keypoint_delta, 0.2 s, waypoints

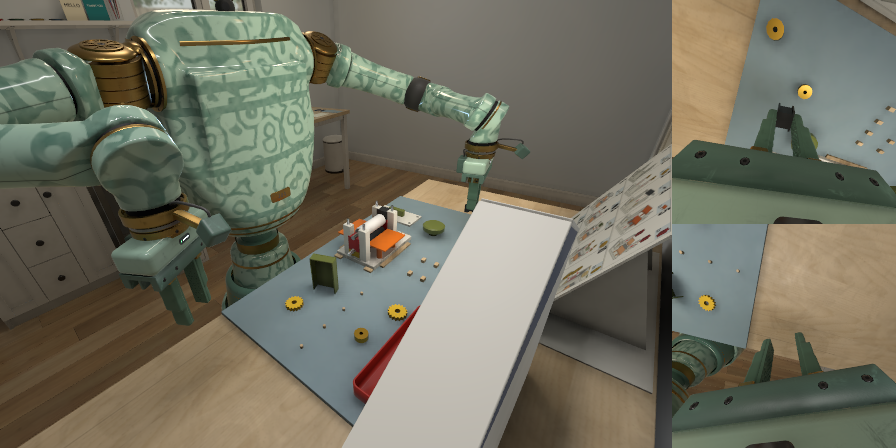R -213 290 320, 0 100 0, -21 0 -98, 31. L 318 361 717, 1 100 1, -53 1 -85, 21. Base. Camera 450, -3 49 87, 100 7 0

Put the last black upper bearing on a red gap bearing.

R500500500 L452481482507501518486501482 B500500500
